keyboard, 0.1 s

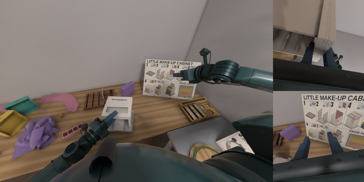R 238 285 430, -27 56 78, 94 1 33, 46. L -110 420 254, 61 1 79, 0 -100 2, 24. Base. Head -15 44. Camera 587, 0 69 72, 100 0 0

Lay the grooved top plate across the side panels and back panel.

L> f3 x23
